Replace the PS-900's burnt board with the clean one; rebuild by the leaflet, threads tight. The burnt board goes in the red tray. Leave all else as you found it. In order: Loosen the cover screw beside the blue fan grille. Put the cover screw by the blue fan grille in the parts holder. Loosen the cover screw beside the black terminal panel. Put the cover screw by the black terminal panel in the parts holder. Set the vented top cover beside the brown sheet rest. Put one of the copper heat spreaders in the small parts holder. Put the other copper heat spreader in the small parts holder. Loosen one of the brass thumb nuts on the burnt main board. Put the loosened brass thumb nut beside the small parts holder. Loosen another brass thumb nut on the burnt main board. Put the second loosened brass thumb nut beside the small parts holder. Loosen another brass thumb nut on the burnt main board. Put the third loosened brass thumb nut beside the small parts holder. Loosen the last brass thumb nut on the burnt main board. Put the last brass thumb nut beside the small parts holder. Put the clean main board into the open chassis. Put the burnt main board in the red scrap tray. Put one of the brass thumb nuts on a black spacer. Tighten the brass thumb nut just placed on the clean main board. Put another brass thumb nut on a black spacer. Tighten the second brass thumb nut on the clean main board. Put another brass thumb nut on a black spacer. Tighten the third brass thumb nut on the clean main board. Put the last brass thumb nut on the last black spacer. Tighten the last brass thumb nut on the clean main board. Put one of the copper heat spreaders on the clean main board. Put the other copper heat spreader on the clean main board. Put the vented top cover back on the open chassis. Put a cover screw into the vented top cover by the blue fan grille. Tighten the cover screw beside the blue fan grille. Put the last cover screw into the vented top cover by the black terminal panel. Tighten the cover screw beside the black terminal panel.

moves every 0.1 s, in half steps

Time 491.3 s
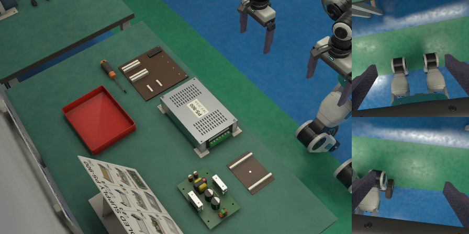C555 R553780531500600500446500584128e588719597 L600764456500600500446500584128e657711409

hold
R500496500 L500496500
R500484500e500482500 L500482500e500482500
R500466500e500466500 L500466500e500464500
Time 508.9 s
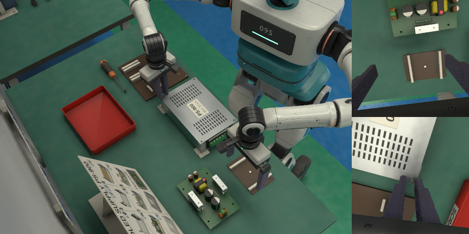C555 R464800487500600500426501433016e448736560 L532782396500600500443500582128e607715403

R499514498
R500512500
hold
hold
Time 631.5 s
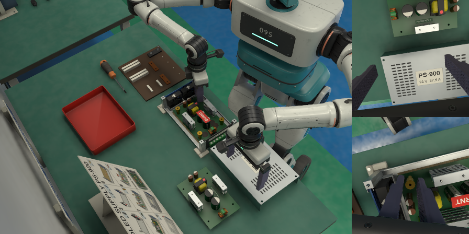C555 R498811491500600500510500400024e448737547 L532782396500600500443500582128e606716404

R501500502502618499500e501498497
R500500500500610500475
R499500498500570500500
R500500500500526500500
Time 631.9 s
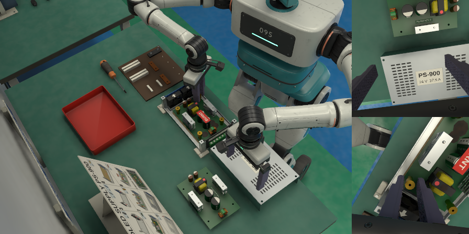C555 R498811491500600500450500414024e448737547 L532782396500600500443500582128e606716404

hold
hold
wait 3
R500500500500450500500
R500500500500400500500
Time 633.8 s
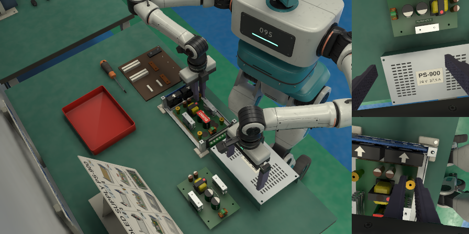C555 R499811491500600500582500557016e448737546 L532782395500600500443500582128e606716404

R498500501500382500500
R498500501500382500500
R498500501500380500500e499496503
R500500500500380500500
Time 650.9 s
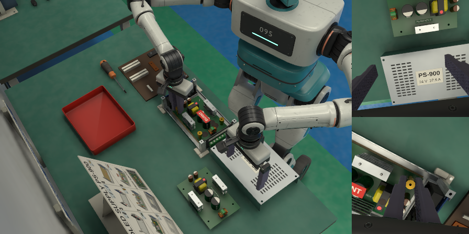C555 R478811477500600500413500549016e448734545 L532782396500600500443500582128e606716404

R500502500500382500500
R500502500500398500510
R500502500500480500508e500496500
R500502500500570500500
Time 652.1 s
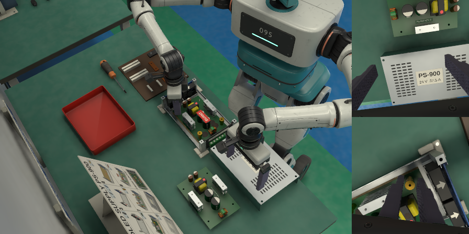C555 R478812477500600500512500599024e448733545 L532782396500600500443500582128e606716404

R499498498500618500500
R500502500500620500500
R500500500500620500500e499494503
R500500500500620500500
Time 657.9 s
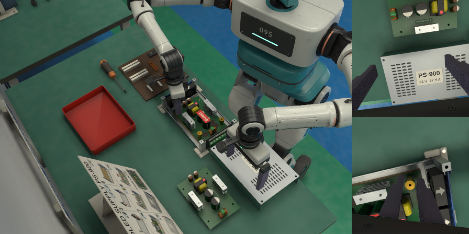C555 R478811477500600500478500598024e448733545 L532782396500600500443500582128e606716404

R500502500500620500500
R500500500499620498500e501494502
R500500500499620498500
R500500500500618500500
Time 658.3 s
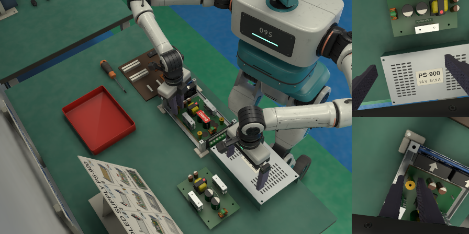C555 R478811477500600500571500570024e448733545 L532782396500600500443500582128e606716404

R500500500500618500500
R500500500500618500500
R500500500500620500500e501494497
R500500500500620500500
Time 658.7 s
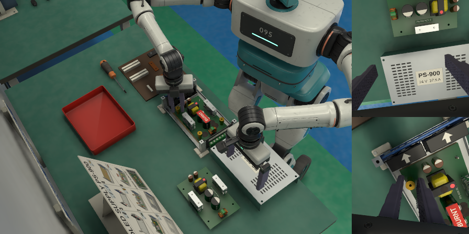C555 R478811477500600500600500499024e448733545 L532782396500600500443500582128e606716404

R500500500500618500500
R500500500500618500500
R500500500500620500500e501496497
R500500500500620500500
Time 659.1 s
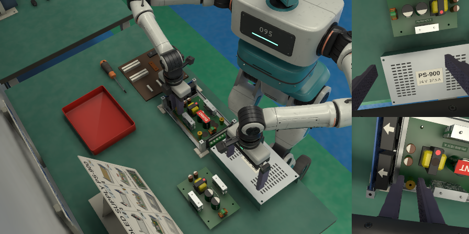C555 R478811477500600500562500421024e448732546 L532782396500600500443500582128e606716403

R500500500500618500500
R500500500502618499500e501496497
R500500500502620499500
R500500500500620500500
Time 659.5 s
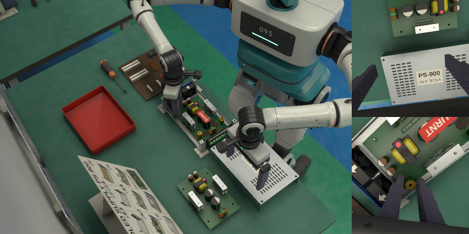C555 R478811477500600500466500406024e448732545 L532782396500600500443500582128e606716403

R500500500500610500476
R500500500500570500500
R500500500500526500500e502490499
hold
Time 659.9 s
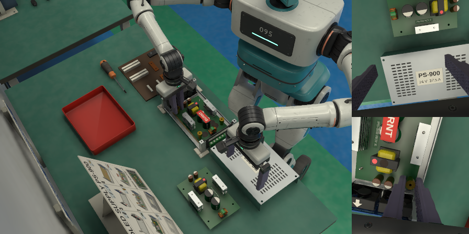C555 R478811477500600500422500437017e448731545 L532782396500600500443500582128e606716404

hold
hold
hold
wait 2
R500500500500450500500
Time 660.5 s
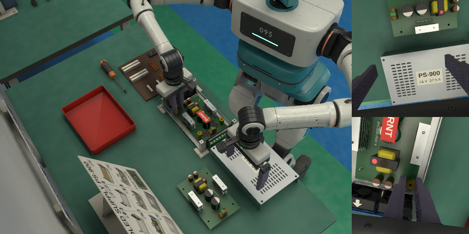C555 R478811477500600500423500437017e449731545 L532782396500600500443500582128e606716404

R500500500500400500500
R500500500500382500500
R500500500500382500500
R500500500500382500500e500496500
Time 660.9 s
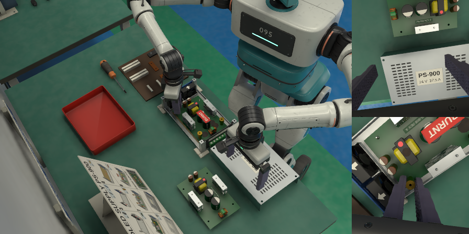C555 R478811477500600500482500402017e448732545 L532782396500600500443500582128e606716404

R500500500500380500500
R500500500500380500500
R500500500500382500500
R500500500500382500500
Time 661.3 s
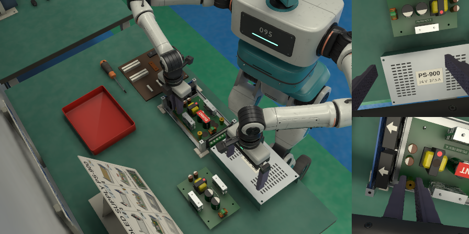C555 R478811477500600500573500432017e448733545 L532782396500600500443500582128e606716404

R500500500498380501500e499500503
R500500500498380501500
R500500500500380500500
R500500500500380500500
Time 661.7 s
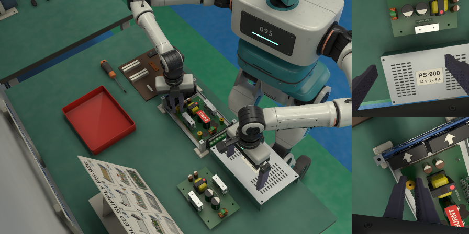C555 R478811477500600500600500504017e448733545 L532782396500600500443500582128e606715403

R500500500500382500500e499500503
R500500500500382500500
R500500500500380500500
R500500500500380500500e499500503
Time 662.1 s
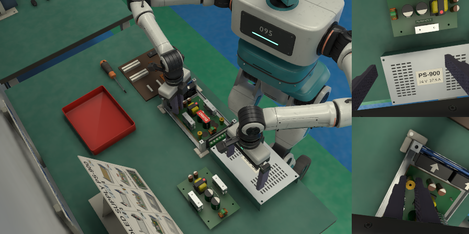C555 R478811477500600500559500581017e448734545 L532782396500600500443500582128e606715403

R500500500500380500500
R500500500500380500500
R500500500500382500500e500498500
R500500500500382500500
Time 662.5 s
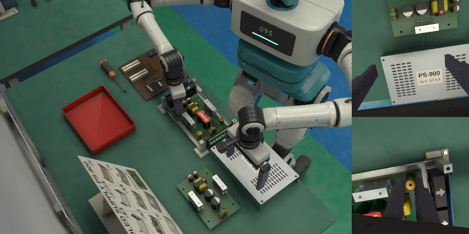C555 R478811477500600500463500593017e448734545 L532782396500600500443500582128e606715403

R500500500500380500500
R500500500500380500500
R500500500500380500500e500498500
R500500500500382500500
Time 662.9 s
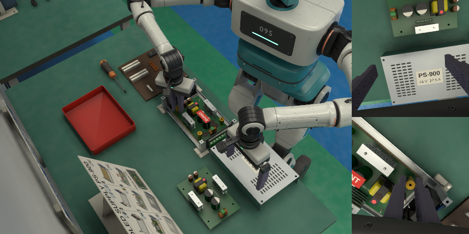C555 R478811477500600500408500539017e448734545 L532782396500600500443500582128e606715403

R500500500500398500510
R500500500500480500507
R500500500500570500500e501494502
R500500500500612500500
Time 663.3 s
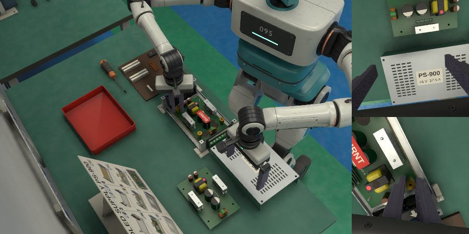C555 R478811477500600500401500512024e448734545 L532782396500600500443500582128e606716404

R500500500500618500500
R500500500500618500500
R500500500500620500500
R500500500500620500500e500492500
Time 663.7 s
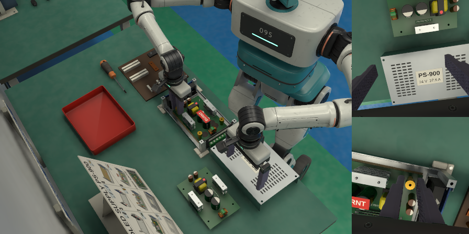C555 R478811477500600500447500585024e448734545 L532782396500600500443500582128e606716404

R500500500500620500500
R500500500500620500500
R500502500499618498500
R500500500499618498500
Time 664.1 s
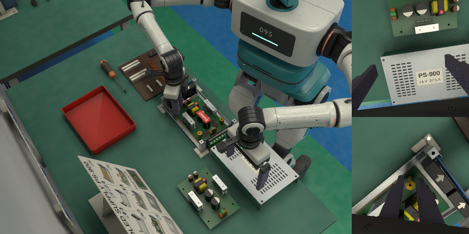C555 R478811477500600500523500597024e448734545 L532782396500600500443500582128e606716404

R500500500500620500500e500496500
R500500500500620500500
R500500500500618500500
R500500500500618500500e500498500
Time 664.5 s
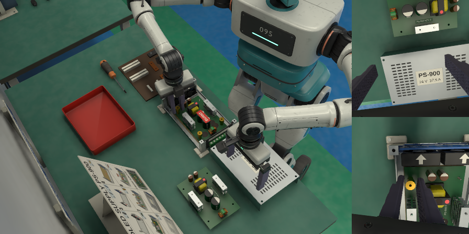C555 R478811477500600500595500532024e448733546 L532782396500600500443500582128e606716404

R500500500500620500500
R502500499500620500500e501496497
R500500500500618500500
R500500500500618500500
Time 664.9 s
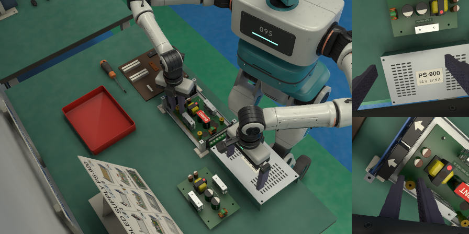C555 R478811477500600500584499446024e448733545 L532782396500600500443500582128e606716403

R500500500500620500500e502492499
R500500500500620500500
R500498500500618500500
R500500500502618499500
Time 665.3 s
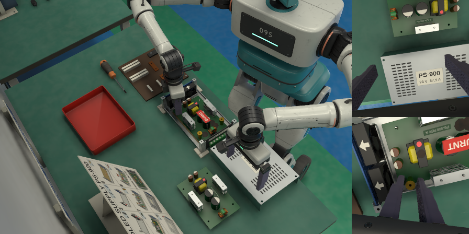C555 R478811477500600499510499401024e448732546 L532782395500600500443500582128e606716404

R500500500502620499500
R500500500500620500500e501494497
R500500500500610500476
R500500500500570500500
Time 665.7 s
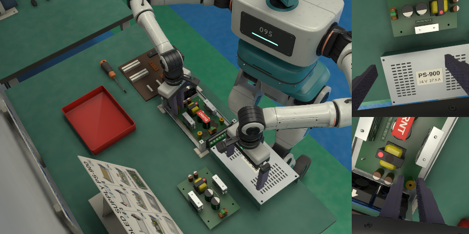C555 R478811477500600500437500422024e448731545 L532782396500600500443500582128e606716404

hold
R500500500500504500500
hold
hold
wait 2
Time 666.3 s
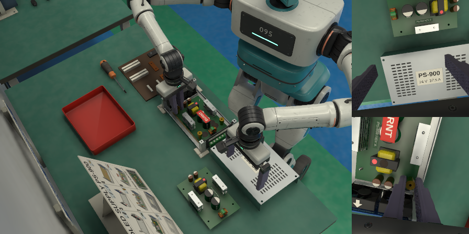C555 R478811477500600500422500437017e448731545 L532782396500600500443500582128e606716404

R500500500500450500500
R500500500500400500500
R500500500500382500500e500498500
R500500500500382500500
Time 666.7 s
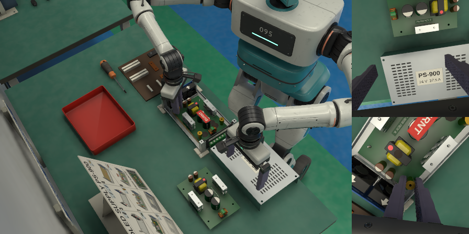C555 R478811477500600500471500404017e448732545 L532782396500600500443500582128e606716404

R500500500500380500500
R500500500500380500500
R500500500500382500500e500498500
R500500500500382500500
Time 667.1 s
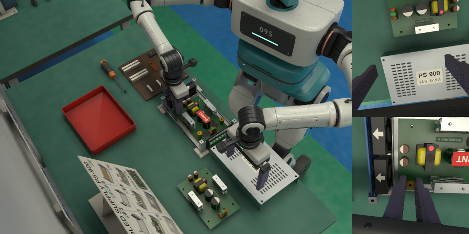C555 R478811477500600500556500417017e448732545 L532782396500600500443500582128e606716404

R500500500500380500500
R500500500500380500500
R500500500498380501500e501496502
R500500500500380500500
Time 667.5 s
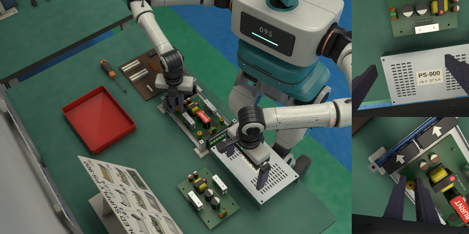C555 R478811477500600500600500493017e448732545 L532782396500600500443500582128e606716404

R500500500500382500500
R500500500500382500500
R500500500500380500500
R500500500500380500500e500498500
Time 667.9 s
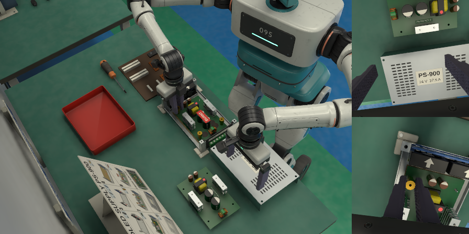C555 R478811477500600500575500566017e448734545 L532782396500600500443500582128e606716404

R500500500500380500500
R500498500500380500500
R500500500500382500500
R500500500500382500500e500500500
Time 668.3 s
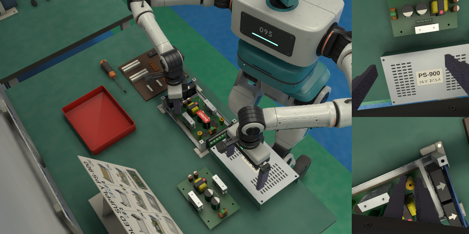C555 R478811477500600500484500599017e448734545 L532782396500600500443500582128e606716404

R500500500500380500500
R500498500500380500500
R500500500500382500500e500498500
R500500500500390500500
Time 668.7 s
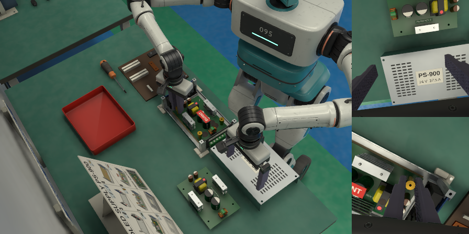C555 R478811477500600500413501549017e448734546 L532782396500600500443500582128e606716404

R500496500501430502500
R500494500
R500494500500496500500
hold
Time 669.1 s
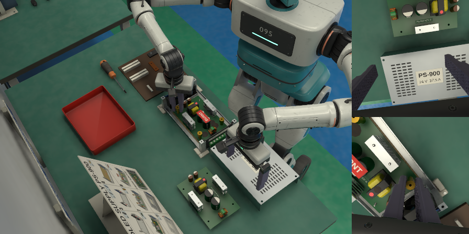C555 R478810477500600500402500520017e448734545 L532782396500600500443500582128e606716403

hold
hold
R500488500
R500474500
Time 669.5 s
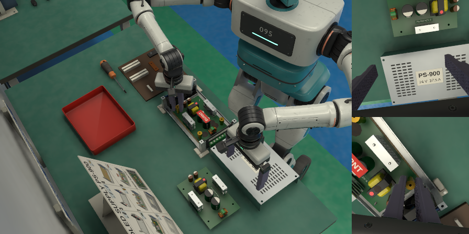C555 R478809477500600500402500520017e448733546 L532782396500600500443500582128e606716403

R500452500500504500500
R492438502500510500500
R464438509500516500500
R433452518502520499500
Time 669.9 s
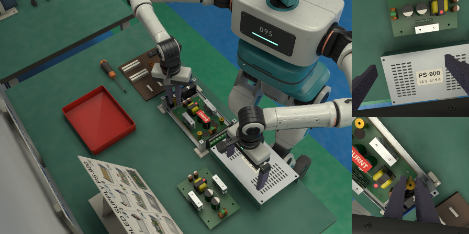C555 R476799477500600499403500525017e448729549 L532782396500600500443500582128e606716403

R412474526502522499500
R403490531500524500500e501500547
R405498539501524502500e502502553
R412500551501524502500e504508556
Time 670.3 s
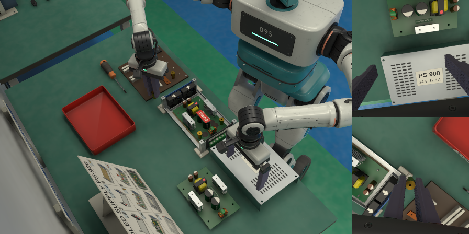C555 R455794484501600500410501543017e448729559 L532782396500600500443500582128e606716404

R435506571501524502500e508510570
R461510587501522502500
R497514591501522502500
R526518592500524500500
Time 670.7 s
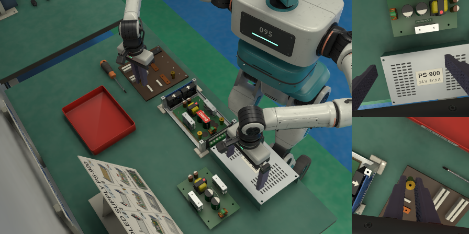C555 R446796502500600500419500558017e451732577 L532782396500600500443500582128e606716404

R547520588500524500500
R557518586502522499500
R563518580502522499500
R563520576501522497500
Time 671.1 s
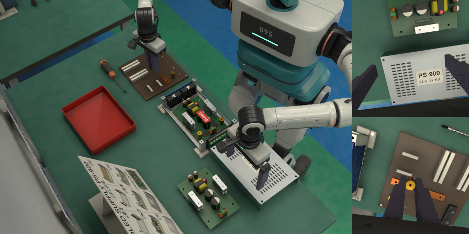C555 R457800520499600499430500572017e459738596 L532782396500600500443500582128e606716404

R557528565501522497500
R547538553502520499500
R530546532502514499500
R513548513501510497500
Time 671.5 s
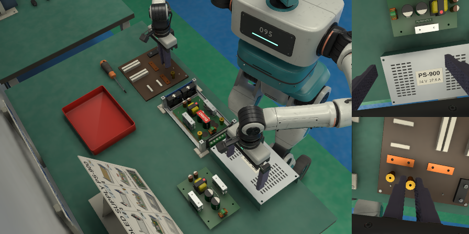C555 R466808532499600500441500581017e468741607 L532782396500600500443500582128e606716404

R504540503
R500526500
R500512500
hold
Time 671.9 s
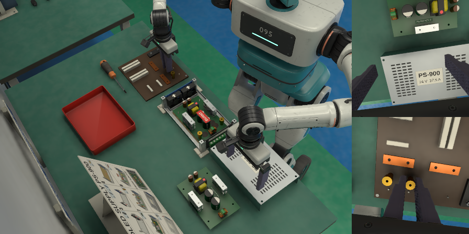C555 R467814532501600500443500582017e468741608 L532782396500600500443500582128e606716404

hold
R500502500500500500511
hold
hold
hold
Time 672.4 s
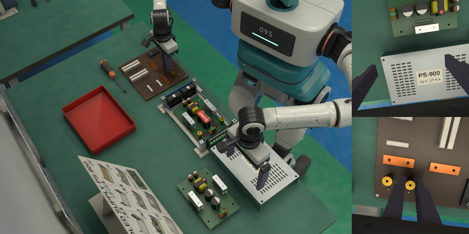C555 R467814532500600500443500582027e468741608 L532782396500600500443500582128e606716404

hold
hold
R500498500
R500484500
R499468498500504500500
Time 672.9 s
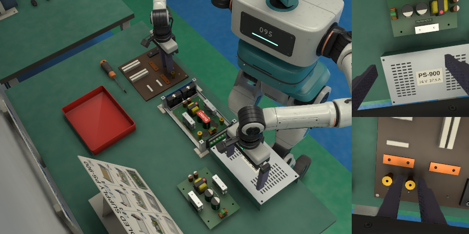C555 R467813533501600500443500582028e468741608 L532782396500600500443500582128e606716404

R505458484500524500500
R511454468500550500500
R517462449500576500500
R521472436500594500500
